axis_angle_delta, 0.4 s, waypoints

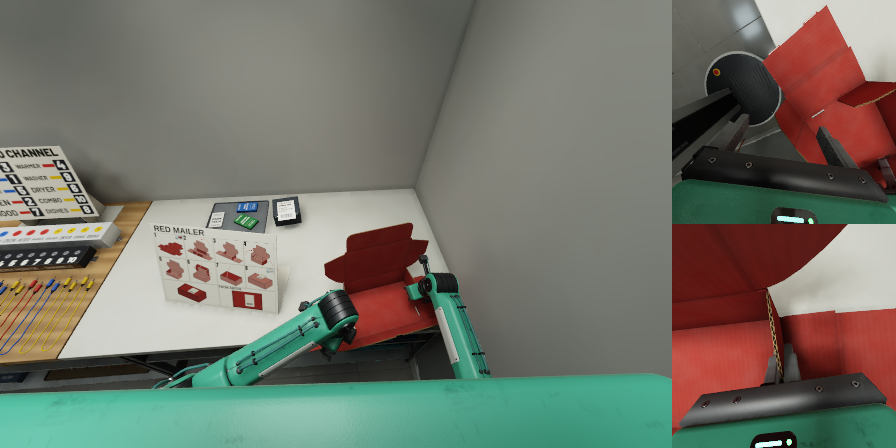R 512 -290 18, 35 11 -93, 29 -96 0, 2. L 326 -15 119, 0 -1 -100, 83 -56 0, 100. Base. Head -2 49. Camera 125 -1 852, 65 -2 -76, -3 -100 0

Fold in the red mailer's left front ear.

right position: 0.0 0.1 -1.5; rotation: -0.66 0.75 0.04 0.9; gripper: 0.0
left position: -6.3 -1.4 -0.2; rotation: 0.02 0.01 1.00 16.0
base: 0.0 0.0 0.0
head: 0.1 0.0
